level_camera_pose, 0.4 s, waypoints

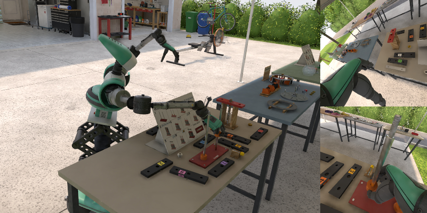R 386 774 1578, 26 90 34, 78 1 -63, 29, tips 15 25 124, 23 69 125, 6 69 125, -10 43 56, -22 42 51. L 98 490 2178, 0 100 0, -99 0 -10, 96, tips 15 12 123, 21 -106 124, 4 -106 125, -13 -107 122, -28 -104 102. Base. Camera 907, 2 37 93, 100 -5 0
R597693644526590534578501437029t500500500i500500500m500500500r500500500l500500500 L524623794500600500401500490096t500500500i500500500m500500500r500500500l500500500 B500500500

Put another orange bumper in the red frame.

R597714644528590533577499437014t501509497i499495499m500495499
